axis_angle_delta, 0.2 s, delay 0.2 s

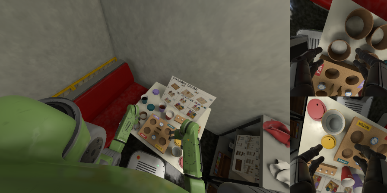R 332 -150 157, 0 0 -100, -16 99 0, 81, tips 19 -49 146, 18 49 146, -18 49 147, -18 -49 147. L 361 205 81, 0 0 -100, 99 11 0, 85, tips 18 51 147, 18 -50 147, -18 -50 147, -18 51 147. Base. Camera 99 24 932, 55 19 -82, 33 -95 0

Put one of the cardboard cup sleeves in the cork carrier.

right position: 0.0 0.0 0.0; gripper: 8.2; thumb: 0.0 0.0 0.0; index: 0.0 0.0 0.0; middle: 0.0 0.0 0.0; ring: 0.0 0.0 0.0
left position: 0.2 0.0 -2.3; rotation: -0.36 0.93 -0.05 0.3; gripper: 8.5; thumb: 0.0 0.0 0.0; index: 0.0 0.0 0.0; middle: 0.0 0.0 0.0; ring: 0.0 0.0 0.0
base: 0.0 0.0 0.0
